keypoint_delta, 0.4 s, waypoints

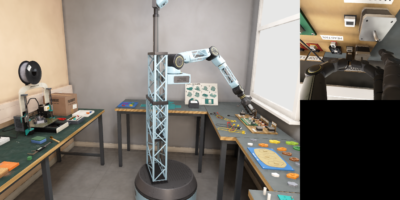R 1062 570 2042, 58 80 -12, 16 4 99, 8, tips 0 -19 160, 30 93 177, 0 12 160, -30 92 177. Base. Camera 635, 0 21 98, 100 0 0

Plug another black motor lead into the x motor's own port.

R501509504501498498499499481t500519487i500501500m500477484r500502499 B500500500
